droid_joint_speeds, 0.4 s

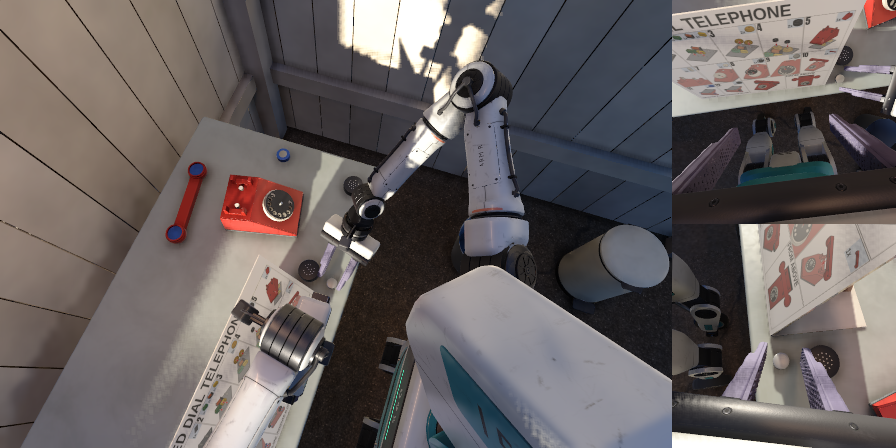R joints -53 111 11 127 104 -18 -46, 333 -224 65, 16 52 -84, 96 -28 0, 48. L joints 111 8 -83 106 -67 94 -80, 302 -33 317, 0 0 -100, 0 -100 0, 128. Torso joints 389. Base. Camera 235 -9 1058, 13 -34 -93, -95 -33 -1

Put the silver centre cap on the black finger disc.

[-0.47, 0.12, 0.20, -0.16, 0.00, 0.22, -0.09, 0.63, 0.00, 0.00, 0.00, 0.00, 0.00, 0.00, 0.00, 0.00, 0.000, 0.000, 0.000, 0.000]
